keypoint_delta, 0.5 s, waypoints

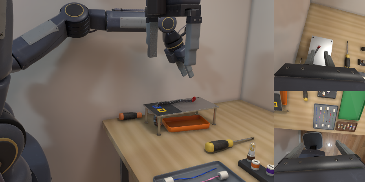R 65 67 482, 0 100 0, 51 0 -86, 110. L 199 205 933, 44 88 17, 46 -5 -89, 32. Camera 410, 0 28 96, 100 1 0

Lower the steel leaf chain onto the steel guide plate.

done
